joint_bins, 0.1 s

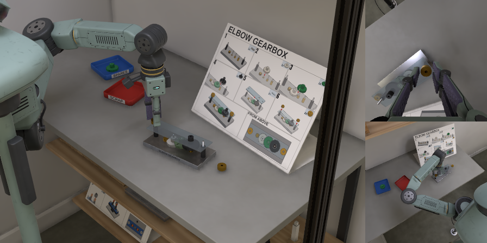R joints -41 102 73 121 71 98 136, 587 -144 84, 0 0 -100, 63 77 0, 31. Torso joints 618. Base. Camera -470 -1032 981, 67 50 -55, 59 -81 -2

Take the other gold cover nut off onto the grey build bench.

129 125 126 128 130 131 152 66 128 128 128 128
